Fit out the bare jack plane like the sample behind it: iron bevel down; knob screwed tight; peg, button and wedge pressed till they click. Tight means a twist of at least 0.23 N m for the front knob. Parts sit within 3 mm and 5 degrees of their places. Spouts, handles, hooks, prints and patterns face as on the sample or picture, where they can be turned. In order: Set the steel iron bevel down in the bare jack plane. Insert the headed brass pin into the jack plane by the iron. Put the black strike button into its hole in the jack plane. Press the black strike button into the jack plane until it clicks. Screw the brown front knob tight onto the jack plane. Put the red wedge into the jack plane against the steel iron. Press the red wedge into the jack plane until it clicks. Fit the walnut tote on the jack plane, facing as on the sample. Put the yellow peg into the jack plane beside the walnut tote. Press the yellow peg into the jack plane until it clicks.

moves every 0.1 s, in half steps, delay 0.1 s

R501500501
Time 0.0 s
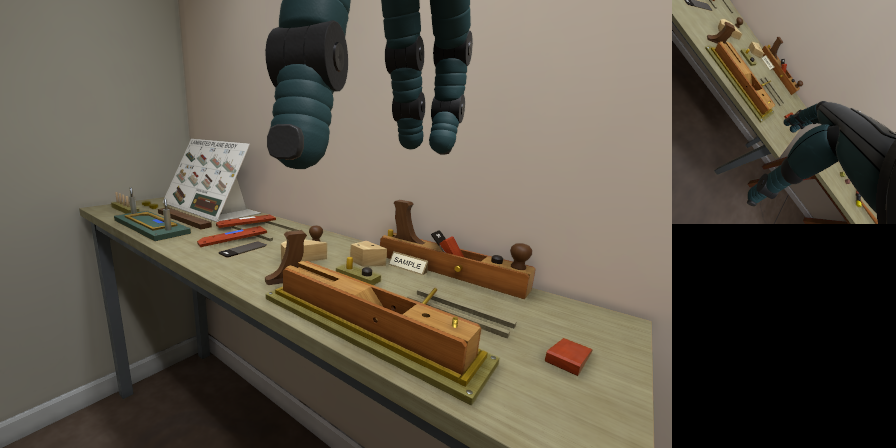C516 R503498281500600500548500588081t513490603i518589604m503590605e422482245

B502501500
B506505498
B511511497
B518518495
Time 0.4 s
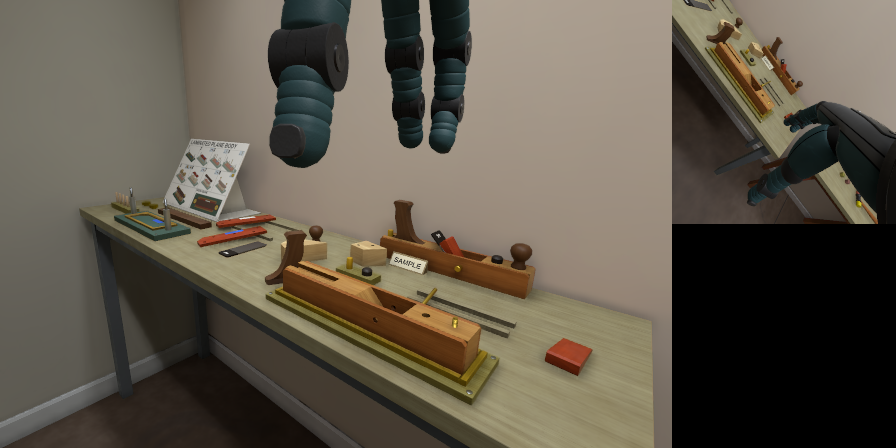C516 R503498282500600500548500587081t513490603i518589604m503590605e422482246

B524523494
B530528491
B535533490
B540538489
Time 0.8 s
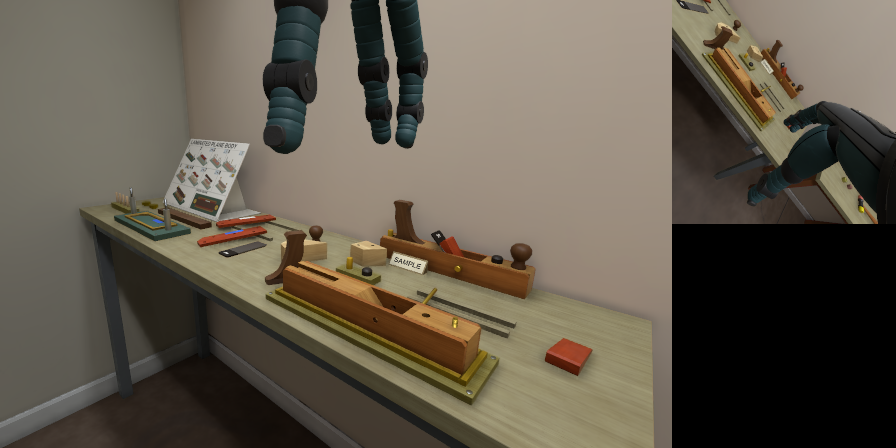C516 R500498294500600500550500587081t513490603i518589604m503590605e419482258

B544542488
B548545487
B551548486
B554550485
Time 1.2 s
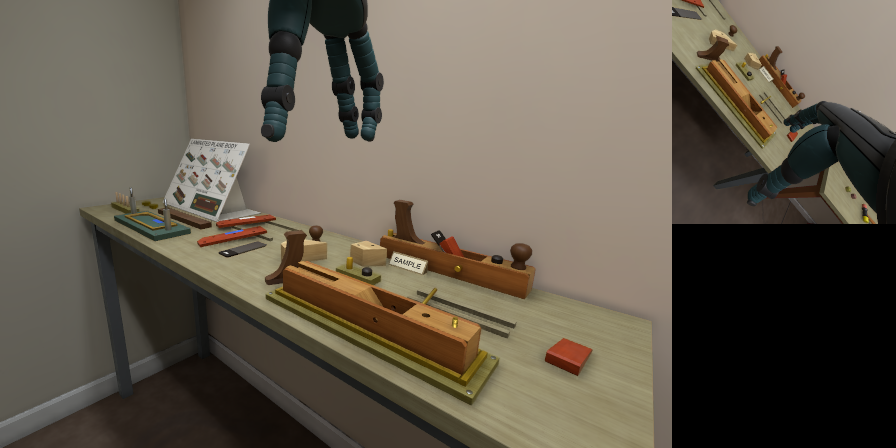C516 R496498315500600500553500585081t513490603i518589604m503590605e414482281

B555552484
B557553484
B557554484
B557553484
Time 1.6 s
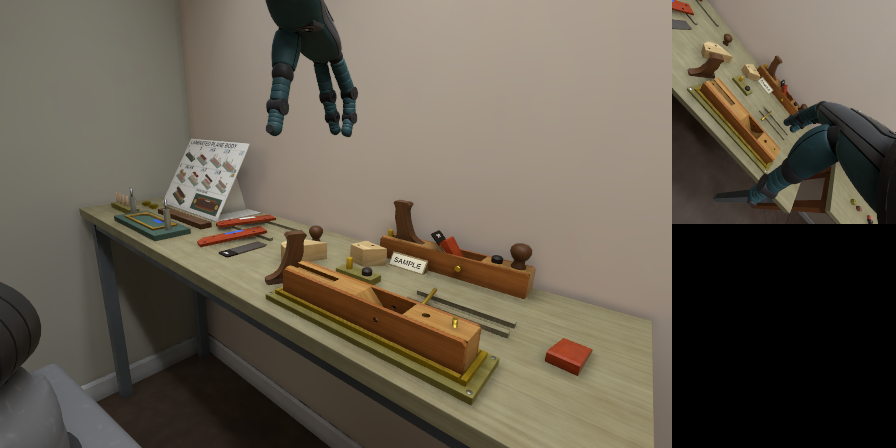C516 R492498342500600500557500582081t513490603i518589604m503590605e409482310

B555552485
B554550485
B551548486
B548546486
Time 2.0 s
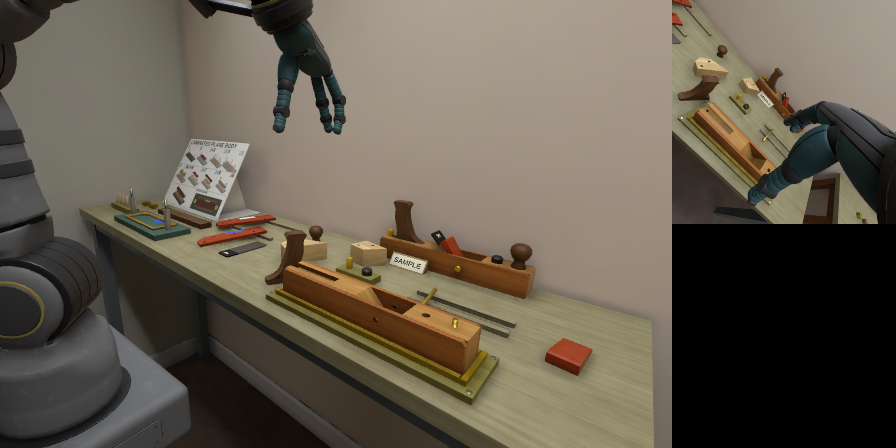C516 R490498368500600500560500580081t513490603i518589604m503590605e405482341

B544542488
B541538489
B536533490
B530529491
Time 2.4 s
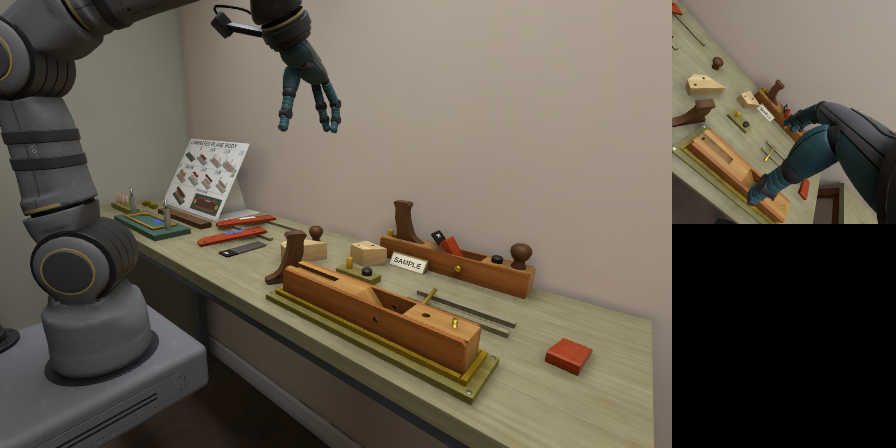C516 R488498389500600500563500578081t513490603i518589604m503590605e402482365

B524524493
B519518495
B513512497
B507506498
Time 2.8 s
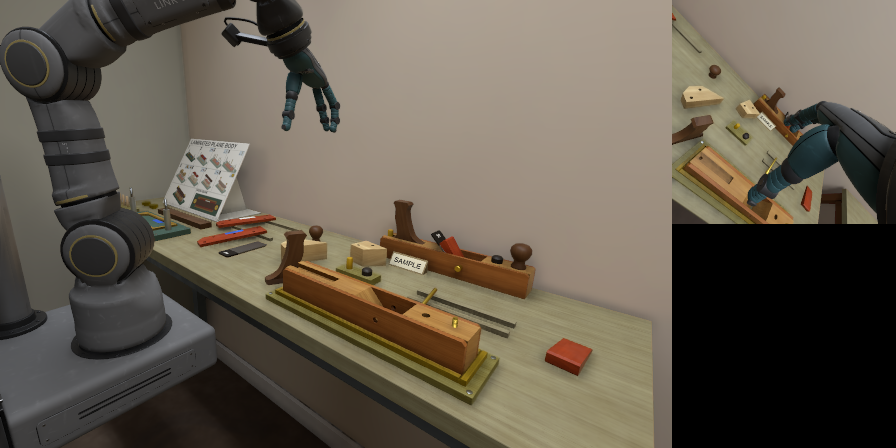C516 R488498401500600500564500577081t513490603i518589604m503590605e401482380

hold
hold
hold
hold
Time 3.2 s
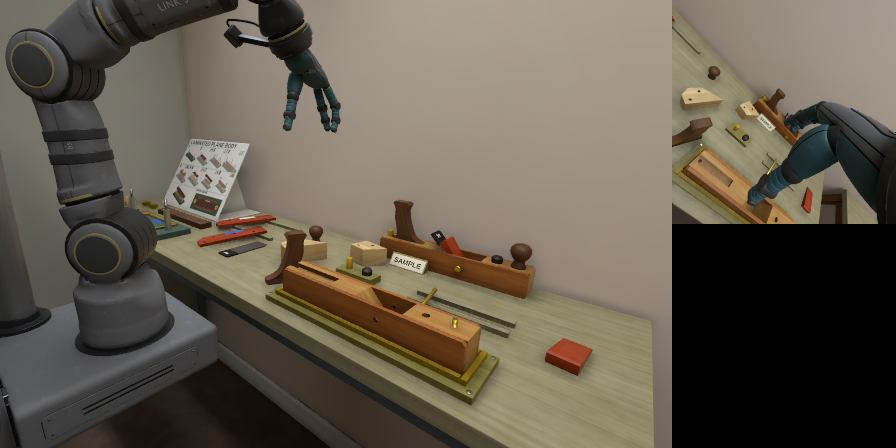C516 R488498401500600500564500576081t513490603i518589604m503590605e401482382

hold
Rm500498500
Ri498500500m500483498
Ri496500500m500460486
Ri495500500m501452466
Rm502465461
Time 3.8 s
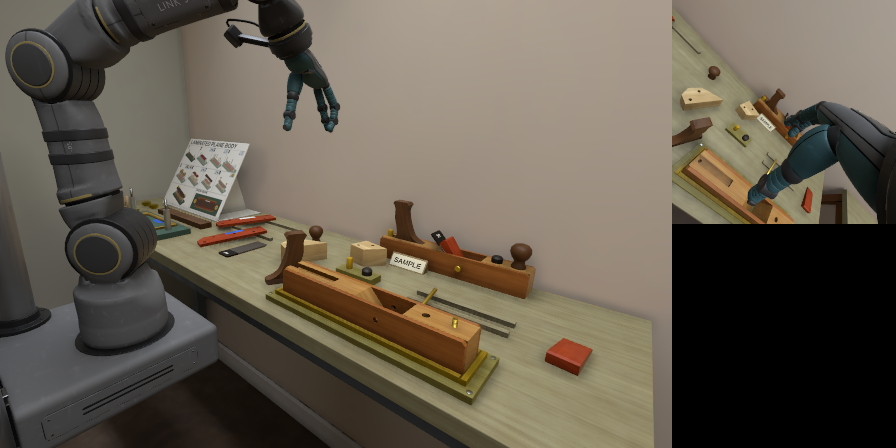C516 R488498401500600500564500576078t513490603i516589604m503571603e401482382

Rm502485470
hold
hold
R493512513500492500500t500501500i500499500
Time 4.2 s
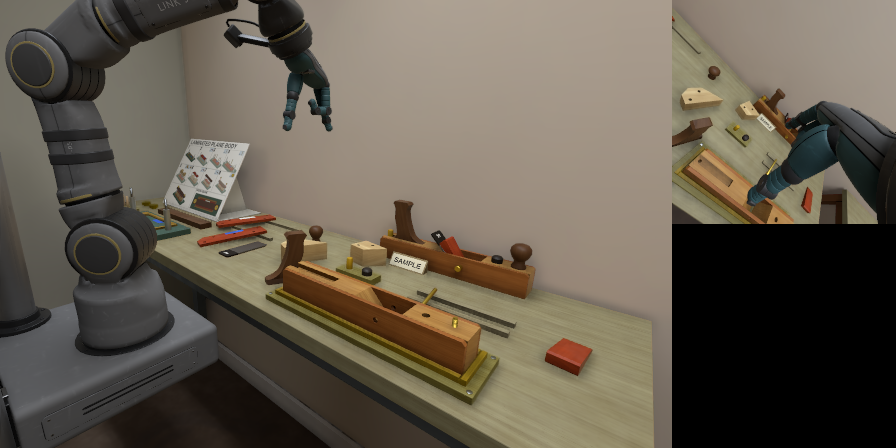C516 R488498401500600500564500577060t513489603i513587604m505537564e401482382

R482528528500484500500t500506501i500494500
R467550550499470501500t500509499i500488493
R455566567499460501500t500512495i500489491
R448578579499452501500t500513488i500490487
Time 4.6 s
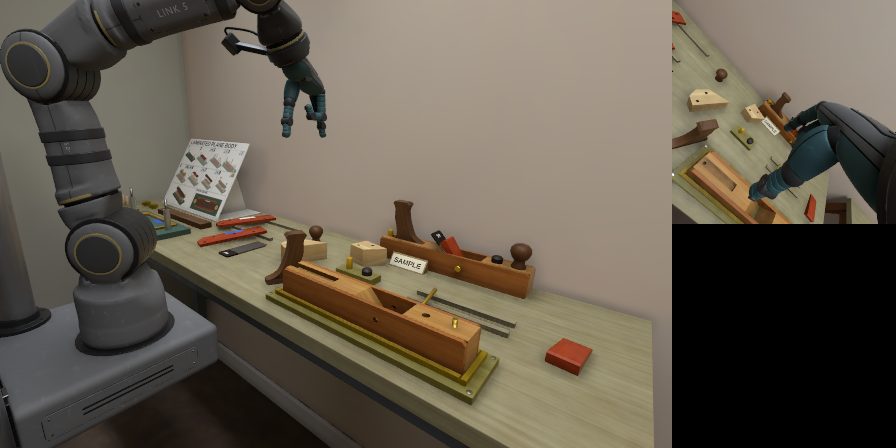C516 R485503406500600500557500582047t513497604i513576603m506537562e398482382

R442584585500450500500t500512492i500498499
R441588586500448500500t500514498i501489499m500500498
R439588587499448501500t500501497i500499497m499500500
R441588586499446501500t500502498i500498499
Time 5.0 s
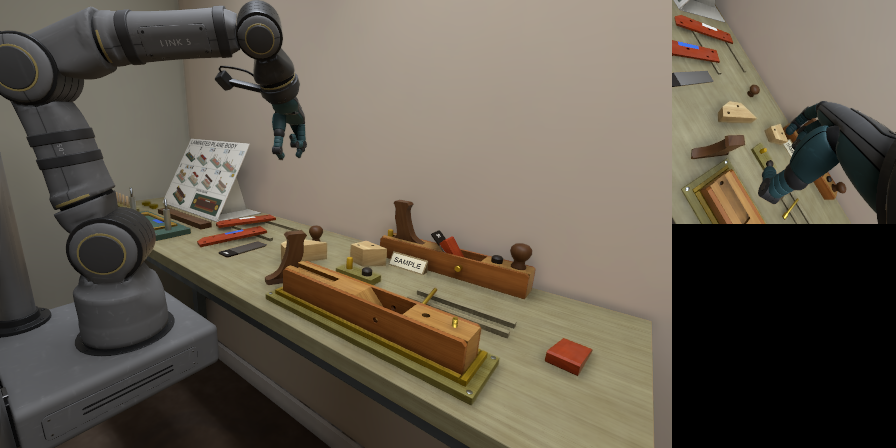C516 R476515417500600499535501594031t513510595i513570597m506537562e394483380

R439588587499446501500t501510497i501491498m500500499
R441588586499448501500t500497497i500502497m500500501
R439588587499448501500t500501500i501498498m501500500
R441588586499448501500t499496498i499505498m500500501
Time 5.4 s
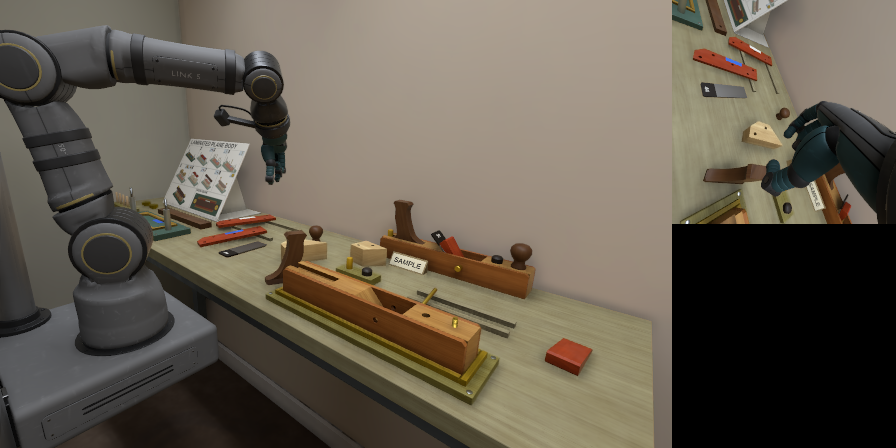C516 R466529431500600498506502600021t514516593i514562594m505537561e395483378

R441588586500448500500t499496498i499504499
R441588586500448500500
R441586586500448500500
R439588587500446500500
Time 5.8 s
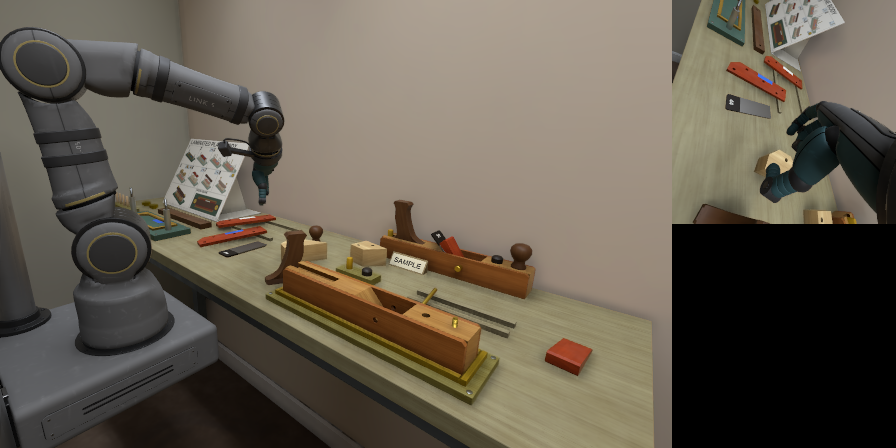C516 R456544445501600497477503597029t513511591i513568592m505537562e401482380

R439588587500446500500
R439588587500448500500
R441586586500448500500
R441584583500450500500
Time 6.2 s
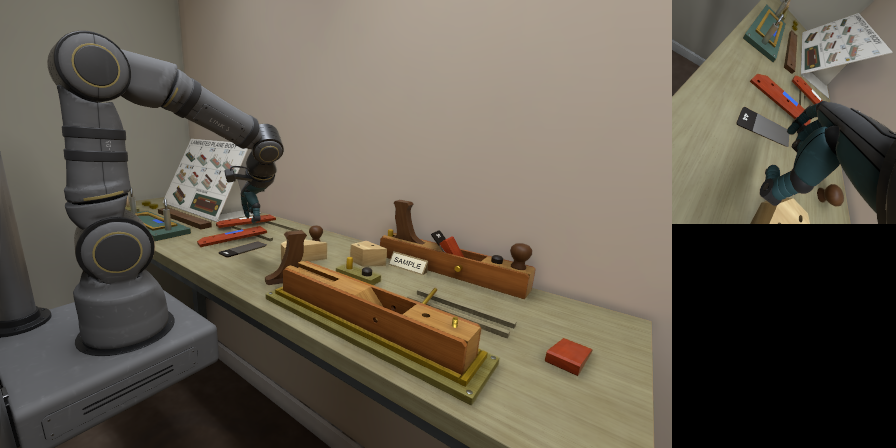C516 R446558459502600497449503586031t513509591i513569591m505537562e411481387

R444578577500452500500
R456564564500462500500
R467548547500472500500
R482528528501484499500
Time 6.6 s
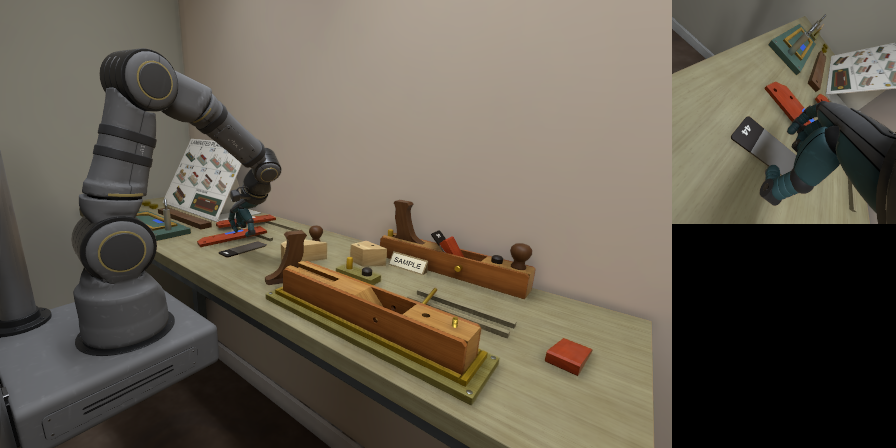C516 R437571472502600497428504569031t513509591i513569591m505537562e422484399

hold
hold
hold
hold
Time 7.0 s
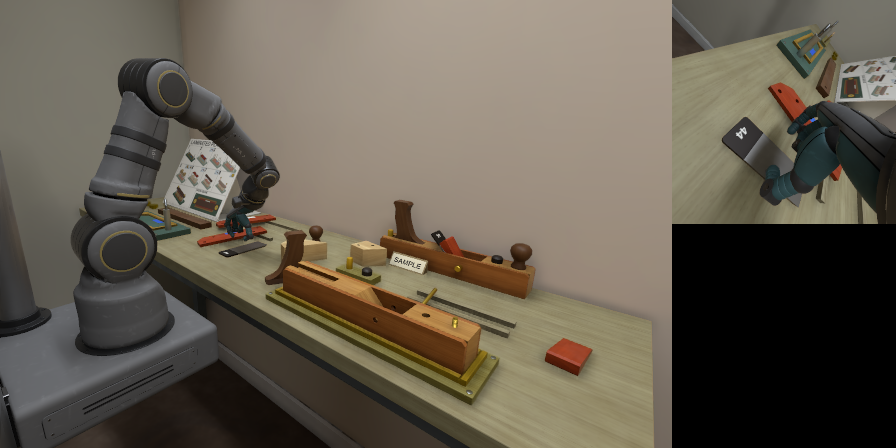C516 R435575475503600498423504564031t513509591i513569591m505537562e425486403

hold
hold
R503498497
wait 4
R503512500
R504526502
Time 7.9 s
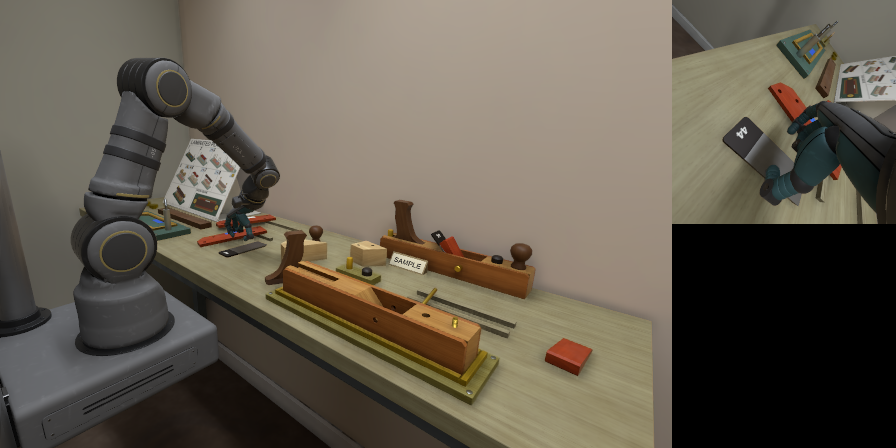C516 R435574475503600498423504564031t513509591i513569591m505537562e425485403

R504538502
R503540500
R501534499
R501526499
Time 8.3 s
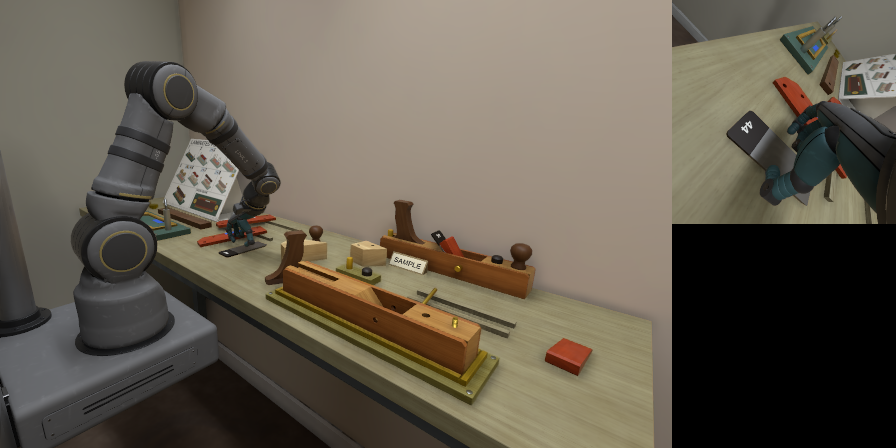C516 R435579475503600498423504564031t513509591i513569591m505537562e427487405

R500516500
hold
hold
hold
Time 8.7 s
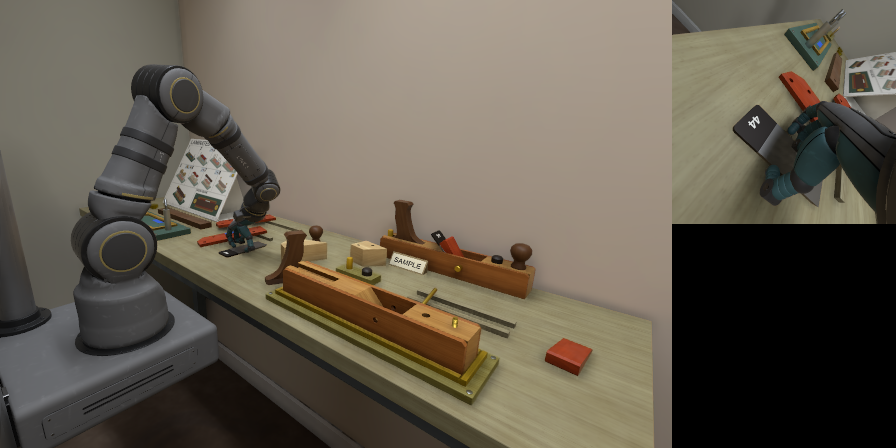C516 R435583475503600498423504564031t513509591i513569591m505537562e428487406

R501500499499500501500i500501501
R501498499t500502500i500498501
Rt501505500i501495501
hold
Rt501505500i501495500
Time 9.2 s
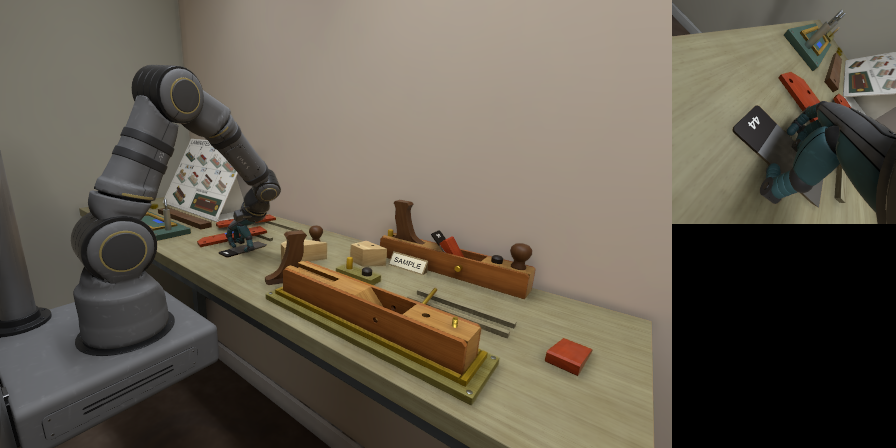C516 R435582475503600497423504564027t513512591i513566592m505537562e428488406

Rt500500499i500499500
Rt500503499i500496498m500500499
Rm500500498
Rt500504500i500496499
Rt500505499i501496499m500500498
Ri501495499m500500498
Rt500506499i501494499m500500498
Rt500507499i500493499m500500498
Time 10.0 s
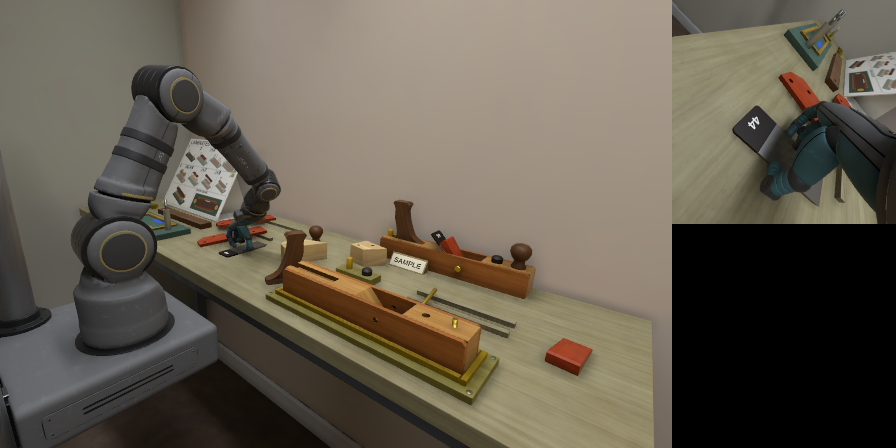C516 R435582475503600497423504564025t513513591i514565591m505537559e428488406

hold
Rt501508498i501492498m500500498
Rt501509498i502491498
Rt501510497i502490497
hold
R501498501t500511497i501489497m500500499
hold
R501492501t500512497i501487496m500500499
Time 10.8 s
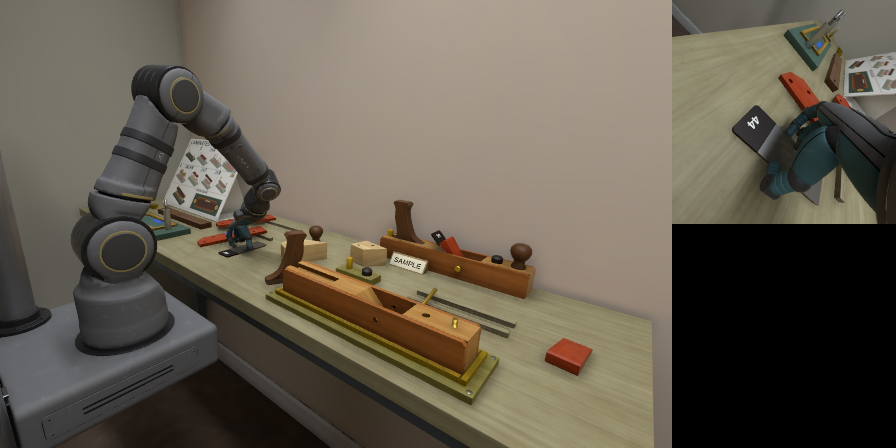C516 R435582475503600497423504564024t514514591i514565591m505537557e428488406

R501484499
R503468497500502500500t501514496i502486495m500500499
R507452493499504501500
R516432482497512506500
